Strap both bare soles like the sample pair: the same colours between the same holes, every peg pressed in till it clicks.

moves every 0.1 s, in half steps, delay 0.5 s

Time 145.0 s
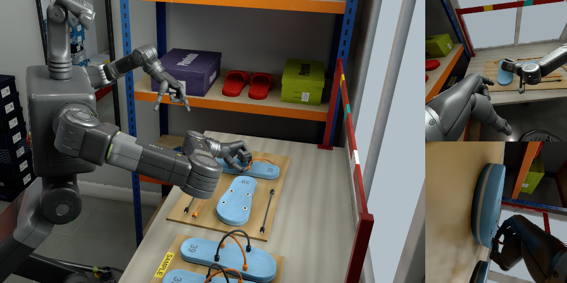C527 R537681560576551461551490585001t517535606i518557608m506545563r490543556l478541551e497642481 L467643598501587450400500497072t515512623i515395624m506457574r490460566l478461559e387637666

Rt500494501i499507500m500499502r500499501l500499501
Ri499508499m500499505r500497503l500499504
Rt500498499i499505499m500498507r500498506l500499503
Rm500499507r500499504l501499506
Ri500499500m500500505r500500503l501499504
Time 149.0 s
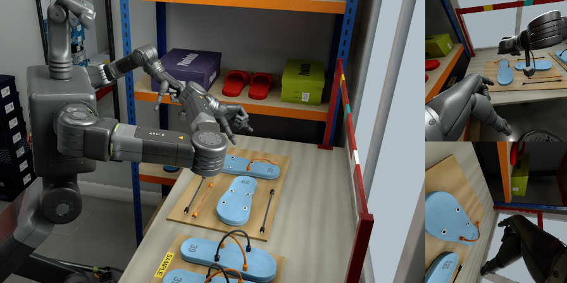C527 R529651564563567462551500586071t515488623i515605624m506544574r490540566l478539560e500626485 L467643598501587450400500497072t515512623i515395624m506457574r490460566l478461559e387637666

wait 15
R504498499502504502500t500508501i500497501
R510498501503510504500t500513501i500492501
R518498504507518509500t500515501i500489501
R523498507511524511500t500513500i500488500
R529496508512528514500t500513500i500487500
R533496508514530516500t500514500i500487500
R535496508516532516500t500514500i500487500
R535498508516532514500t500511500i500488500
R533498508517532512500t500509500i500488500
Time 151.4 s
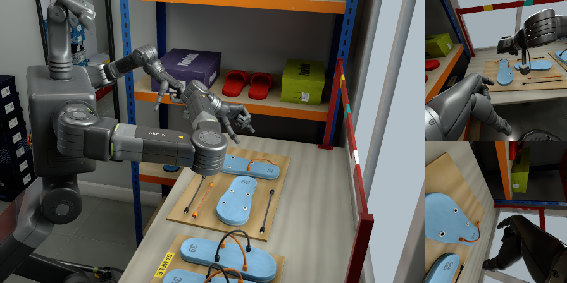C527 R531652565558570459557500582054t515501624i515597625m506544574r490540566l478539560e500626487 L467643598501587450400500497072t515512623i515395624m506457574r490460566l478461559e387637666

R533496506517532510500t500508500i500489500
R533496506519532510500t500502499i500496499m500500499
R535496507519532508500t500499500i500499500m499500500
R535498507521532509500t500499500i499500500m499500500
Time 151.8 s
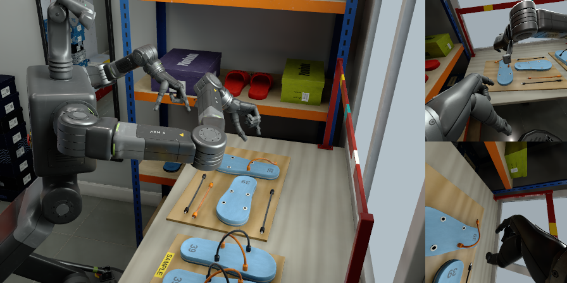C527 R537652567540580456573500568029t515518624i515580625m506544574r490540566l478539560e500627494 L467643598501587450400500497072t515512623i515395624m506457574r490460566l478461559e387637666

R534498504521532507500t500505499i500495499m500500499r500500499l501500499
R530502504521532507500t500501500i500499500m501500500r500500501l501500500e497490524
R526504503520532504500t500501500r500500501
R522512501520532503500t500504499i500497499m500500499r500500499l500500499
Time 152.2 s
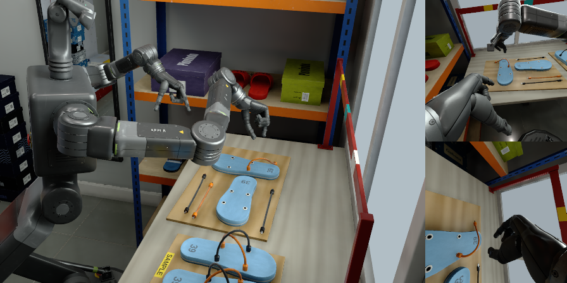C527 R543652569523588459587500549013t515527624i515567625m506544574r490540566l478539560e499627501 L467643598501587450400500497072t515512623i515395624m506457574r490460566l478461559e387637666

R518518500522532501500t500499500i500501500m500500501r500501500l499500500
R514526498522534501500t500503500i500497500m499500500r500500499l500500499
R513526496522534501500t500506499i501494499m500500497r500500497l500500498
R510528497522532499500t501509498i501490498l501501497
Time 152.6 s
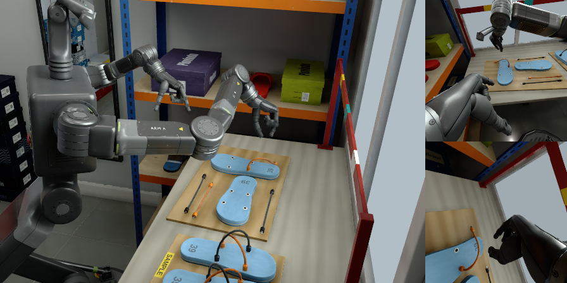C527 R550653571509595469596500528010t515529624i515565625m506543573r490540566l479539559e497626506 L467643598501587450400500497072t515512623i515395624m506457574r490460566l478461559e387637666

R508528497523532497500t500498501i500502501m500500502r500500501l500500501
R506530497521532497500t500494502i499506502m500500502l500500502
R508528497521532497500t499494502m500500502
R508528499521532495500m500500501r500500501l500500501
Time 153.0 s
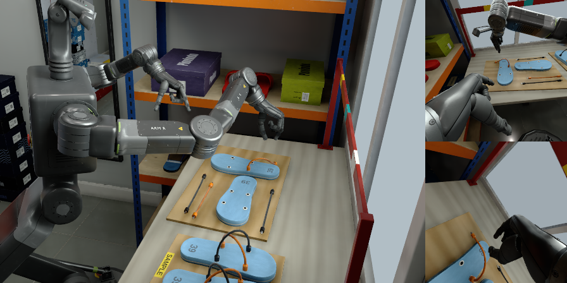C527 R554657572501598482600500504010t515529624i515565625m506543574r490540566l478539559e496627509 L467643598501587450400500497072t515512623i515395624m506457574r490460566l478461559e387637666

R506528497521532493500
R504528497519530492500
R504524497515526492500
R504518499511520493500
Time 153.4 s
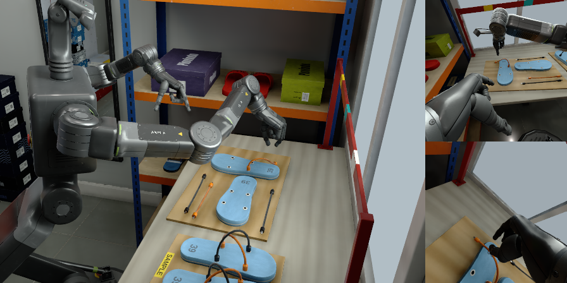C527 R556663573500600498598500481006t515532624i516563625m506543573r490540565l479539558e496632509 L467643598501587450400500497072t515512623i515395624m506457574r490460566l478461559e387637666

R502512498509514495500
hold
hold
hold
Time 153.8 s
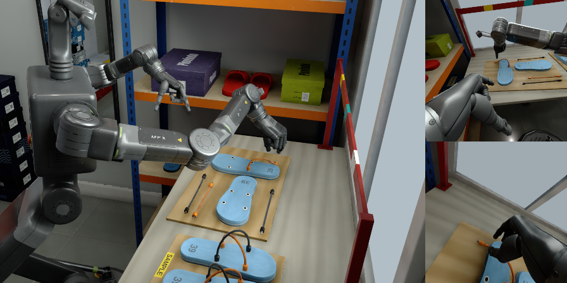C527 R558669573505599512591500459010t515529625i515565626m506543574r490540566l478539559e494638509 L467643598501587450400500497072t515512623i515395624m506457574r490460566l478461559e387637666

hold
hold
hold
hold
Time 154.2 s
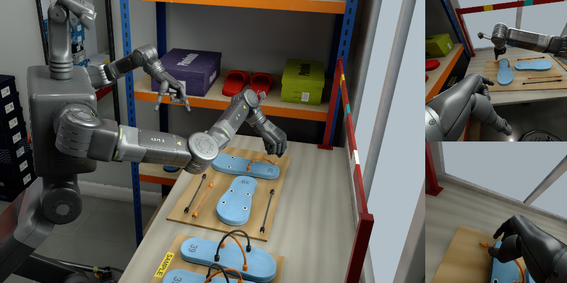C527 R559672574510598517586500450010t515529625i515565626m506543574r490540566l478539559e493640510 L467643598501587450400500497072t515512623i515395624m506457574r490460566l478461559e387637666

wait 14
R500510500
R502524502
R503540506498498502500
R505546507
R503538506500498500500
R502524502e498502504
hold
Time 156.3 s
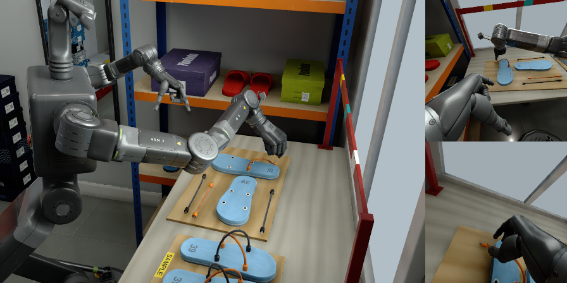C527 R559674574510598517586500450010t515529625i515565626m506543574r490540566l478539559e493640510 L467643598501587450400500497072t515512623i515395624m506457574r490460566l478461559e387637666

R500500498
hold
hold
hold
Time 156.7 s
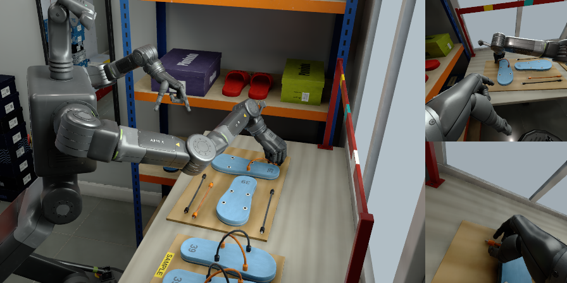C527 R560682576509598517587500451010t515529625i515565626m506543574r490540566l478539559e491643512 L467643598501587450400500497072t515512623i515395624m506457574r490460566l478461559e387637666

hold
hold
hold
Rt500504500i500498500
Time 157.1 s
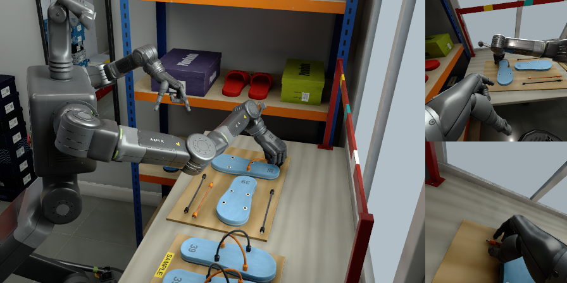C527 R560683576509598517587500451010t515529625i515565626m506543574r490540566l478539559e491643512 L467643598501587450400500497072t515512623i515395624m506457574r490460566l478461559e387637666

Rt500507500i500494500
Rt500507500
Rt500506500i500494500
Rt500503499i500497499
Rt501508498i502492498m500500499r500500499l501500499
Rt501513496i502487496m500500497r500500497l501500497
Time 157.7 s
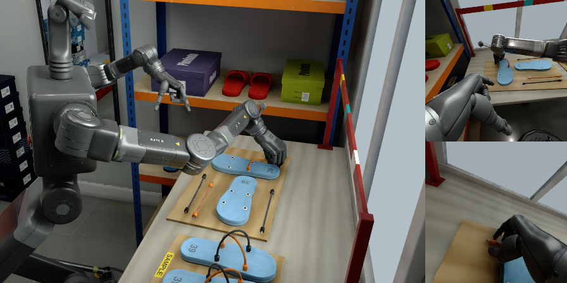C527 R560683576509598517587500451009t515530625i515565626m506543574r490540566l478539559e491643512 L467643598501587450400500497072t515512623i515395624m506457574r490460566l478461559e387637666

Rt501515495i502486495
Rm500500497r500500497l501500497
Rm500500497r500500497
Rm500500497r500500497l500500498
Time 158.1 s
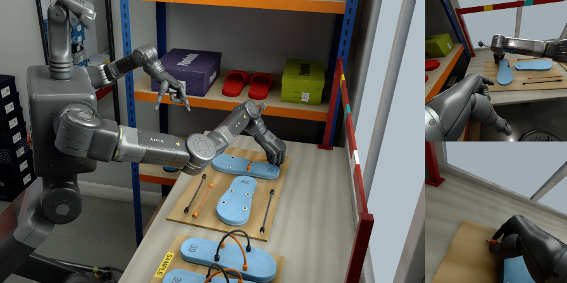C527 R560683576509598517587500451001t515535625i515560626m506543574r490540566l478539559e491643512 L467643598501587450400500497072t515512623i515395624m506457574r490460566l478461559e387637666

hold
Rm500500497r500500497l500500498
hold
Rm500500497r500501498l500501498
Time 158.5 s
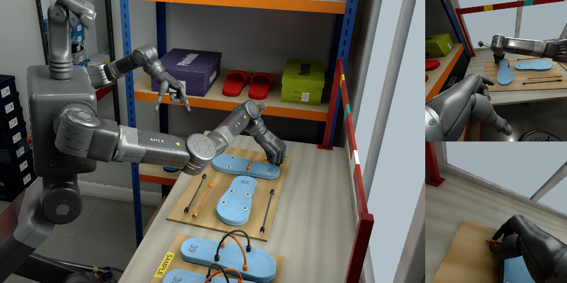C527 R560683576509598517587500451000t514536625i516559626m507543571r490540563l479539556e491643512 L467643598501587450400500497072t515512623i515395624m506457574r490460566l478461559e387637666

hold
Rm500500497r499501499l500501499
hold
hold
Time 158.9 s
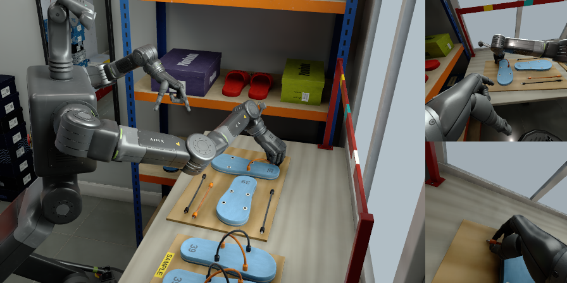C527 R560683576509598517587500451000t514536625i516559626m507544567r491540559l479539554e491643512 L467643598501587450400500497072t515512623i515395624m506457574r490460566l478461559e387637666

Rm500501499r500501499l500501499
hold
hold
Rr500502499
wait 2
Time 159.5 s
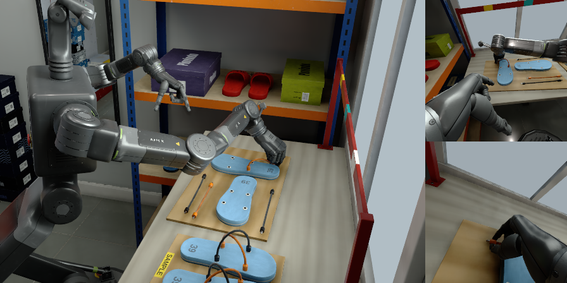C527 R560683576509598517587500451000t514536625i516559626m507544563r490541557l478541551e491643512 L467643598501587450400500497072t515512623i515395624m506457574r490460566l478461559e387637666

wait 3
R499492496
R499484496500498500500
R498476498498494502500
R496470499496488503500
R492466501494480503500
R490464501489472505500
R488466500487468504500
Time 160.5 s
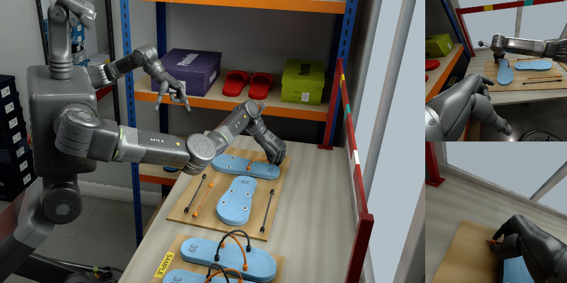C527 R560683576509598517587500451000t514536625i516559626m507545562r490543556l478542551e492643512 L467643598501587450400500497072t515512623i515395624m506457574r490460566l478461559e387637666

R488464500485464504500
R488466500485464504500
R488468500485466504500
R486468502486466502500
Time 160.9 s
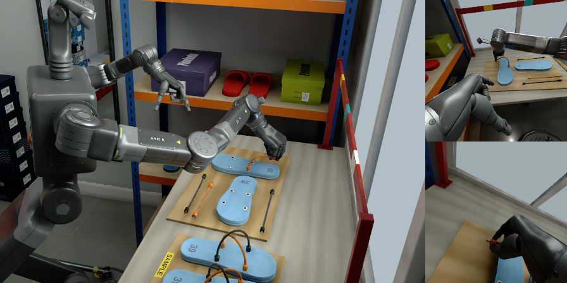C527 R559677576506599514592500461000t514536625i516559626m507545562r490543556l478542551e493640511 L467643598501587450400500497072t515512623i515395624m506457574r490460566l478461559e387637666

R486466502486464500500
R486468502486464498500
R486468502486466498500
R484468502484466498500e507478491
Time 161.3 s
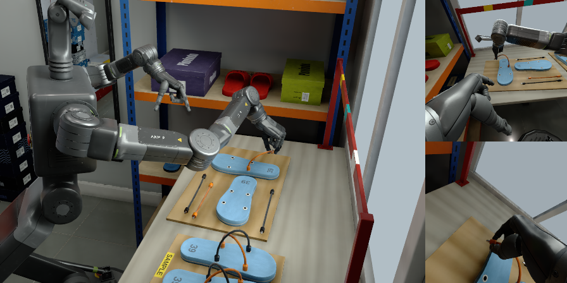C527 R556670576500600504599500485000t514536625i516559626m507545562r490543556l478542551e494637509 L467643598501587450400500497072t515512623i515395624m506457574r490460566l478461559e387637666

R482468502484464496500
R479470503486464496500
R477472503487466494500
R475476503487466494500
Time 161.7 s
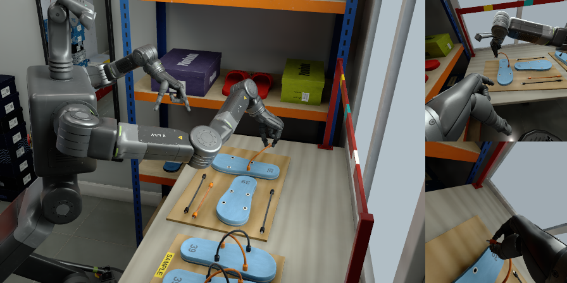C527 R554664577501600493600500510000t514536625i516559626m507545562r490543556l478542551e496634507 L467643598501587450400500497072t515512623i515395624m506457574r490460566l478461559e387637666

R473476505487466492500
R471480504487466492500
R469486504489464491500
R467492504489464491500
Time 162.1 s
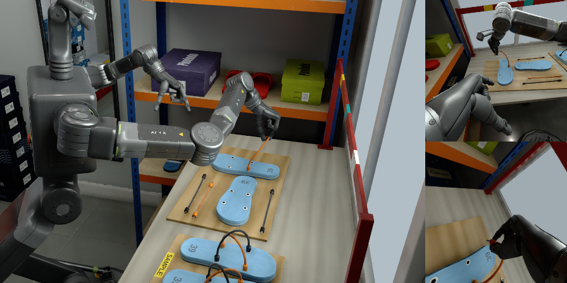C527 R550658577506598483594500535000t514536625i516559626m507545562r490543556l478542551e497630505 L467643598501587450400500497072t515512623i515395624m506457574r490460566l478461559e387637666

R463496503489466489500
R461498503489466489500
R464500501491466489500e503500474
R464500499492466487500t502514496
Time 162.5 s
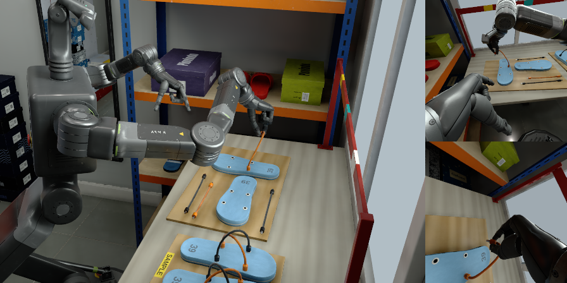C527 R545654578517596476582499557000t514536625i516559626m507545562r490543556l478542551e498629502 L467643598501587450400500497072t515512623i515395624m506457574r490460566l478461559e387637666

R462502497492464485500
R464508495494464485500
R467512494494466485500
R469518494494466485500
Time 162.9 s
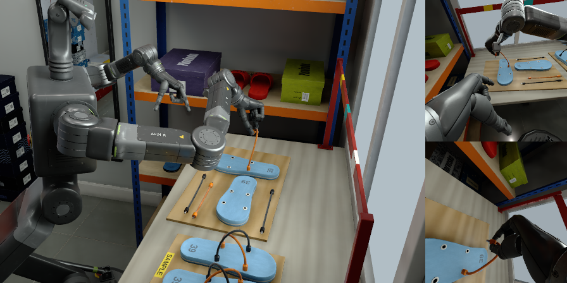C527 R538653580532592475565498576000t514536625i516559626m507545562r490543556l478542551e499630498 L467643598501587450400500497072t515512623i515395624m506457574r490460566l478461559e387637666

R472520494496466485500
R476524495498466484500
R478528495498466484500
R482530496498466484500
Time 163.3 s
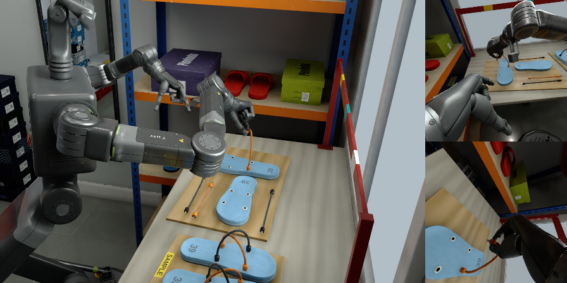C527 R532655580547586480544497590000t515536625i516559626m507545562r490543556l478542551e499631492 L467643598501587450400500497072t515512623i515395624m506457574r490460566l478461559e387637666

R484530496500466484500
R484530496502464482500
R482532496502466482500
R484530496502468484500e493508463
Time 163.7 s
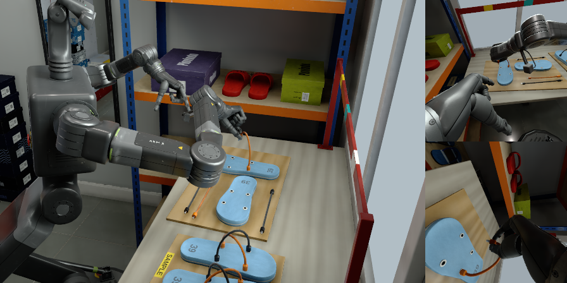C527 R527659580560579491520496598000t515536625i516559626m507545562r490543556l478542551e499634484 L467643598501587450400500497072t515512623i515395624m506457574r490460566l478461559e387637666

R488530497504472486500
R492526497503480490500
R492526497503488494500
R496518498502494498500
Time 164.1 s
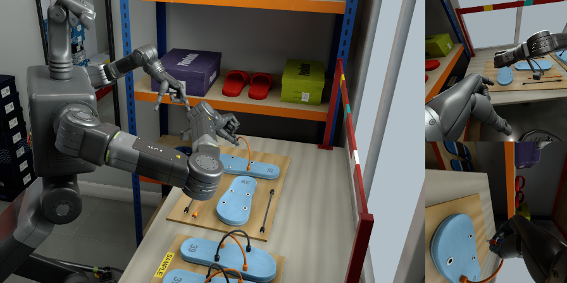C527 R524665580570571507495495600000t515536625i516559626m507545562r490543556l478542551e497638476 L467643598501587450400500497072t515512623i515395624m506457574r490460566l478461559e387637666

R498512498
R500504498
hold
hold
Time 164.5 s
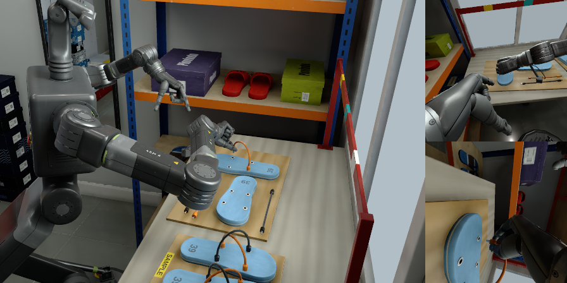C527 R522672580573565521477495597000t515536625i516559626m507545562r490543556l478542551e496641469 L467643598501587450400500497072t515512623i515395624m506457574r490460566l478461559e387637666

R498498498500500498500
hold
hold
hold
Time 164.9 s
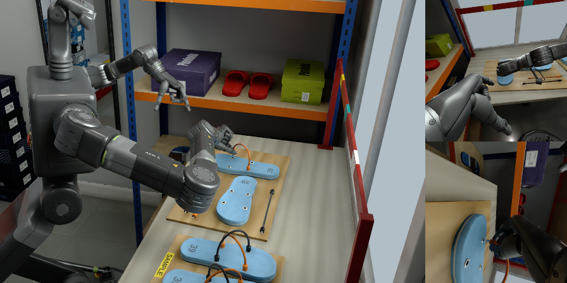C527 R522674580573564523475494597000t515536625i516559626m507545562r490543556l478542551e495642468 L467643598501587450400500497072t515512623i515395624m506457574r490460566l478461559e387637666

hold
hold
R500496500
hold
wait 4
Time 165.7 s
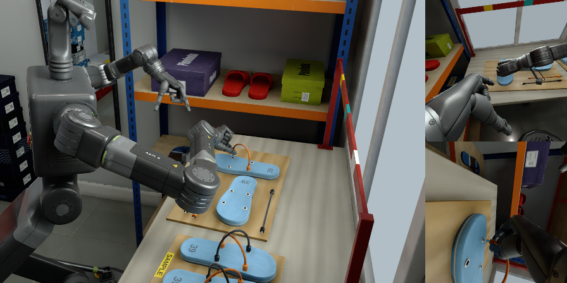C527 R522674580574564523475494597000t515536625i516559626m507545562r490543556l478542551e495643468 L467643598501587450400500497072t515512623i515395624m506457574r490460566l478461559e387637666

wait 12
R496502499497500496500
R494506499495500491500
R494510499
R498508500
R498508500
R498508498
hold
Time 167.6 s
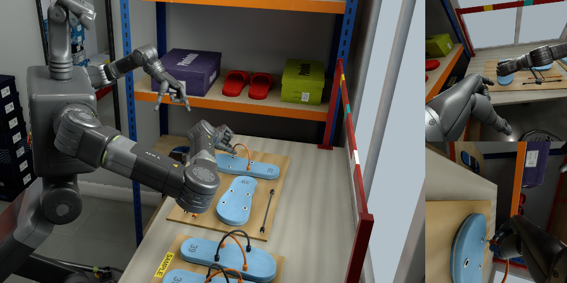C527 R522674580574563522475495597000t515536625i516559626m507545562r490543556l478542551e495643468 L467643598501587450400500497072t515512623i515395624m506457574r490460566l478461559e387637666

hold
Rt504515495i502488496
hold
hold
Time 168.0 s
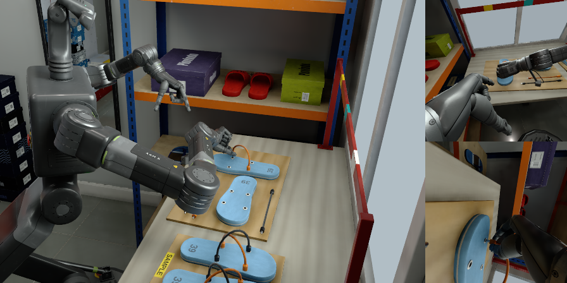C527 R521676580576561522475497597000t515536625i516559626m507545562r490543556l478542551e494644469 L467643598501587450400500497072t515512623i515395624m506457574r490460566l478461559e387637666

hold
hold
hold
hold
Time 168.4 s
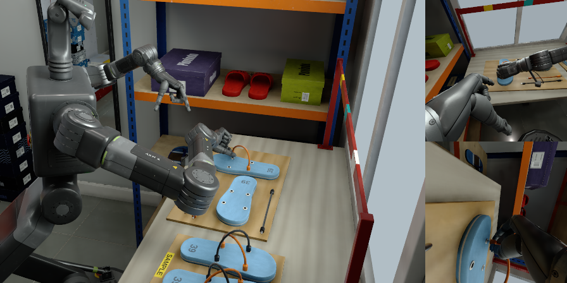C527 R521677580576561522475497597000t514536625i516559626m507545562r490543556l478542551e494645469 L467643598501587450400500497072t515512623i515395624m506457574r490460566l478461559e387637666

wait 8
R500500498502500502500t504520492i503481493m500500501
R500502498505500505500t505525490i504477491
R501504496508500503500
R501506496506500503500i504476490
R501508496506500503500i502475489m500500499
R501508494
